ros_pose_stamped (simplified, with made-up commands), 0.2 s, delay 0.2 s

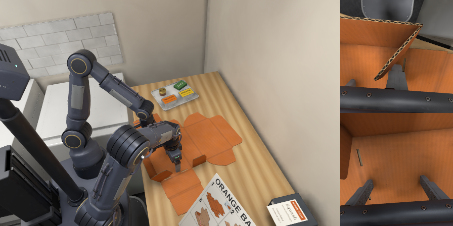R 417 -45 15, 1 0 -100, 0 100 0, 99. L 368 107 20, -1 0 -100, 1 100 0, 0. Base. Camera 209 -587 933, 26 65 -72, 90 -43 -6
right_pose: {position: {x: 0.4171, y: -0.0452, z: 0.0148}, orientation: {x: 0.001, y: 1.000, z: 0.000, w: 0.003}}
right_gripper: {position: 0.0989}
left_pose: {position: {x: 0.3685, y: 0.1070, z: 0.0202}, orientation: {x: -0.003, y: -1.000, z: 0.001, w: 0.003}}
left_gripper: {position: 0.0000}
base: {forward: 0.0000, left: 0.0000, turn_left: 0.000}

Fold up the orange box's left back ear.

right_pose: {position: {x: 0.4158, y: -0.0462, z: 0.0025}, orientation: {x: 0.000, y: 1.000, z: -0.001, w: 0.000}}
right_gripper: {position: 0.0995}
left_pose: {position: {x: 0.3989, y: 0.1577, z: 0.0253}, orientation: {x: -0.003, y: -1.000, z: 0.000, w: 0.002}}
left_gripper: {position: 0.0003}
base: {forward: -0.0001, left: -0.0001, turn_left: 0.000}
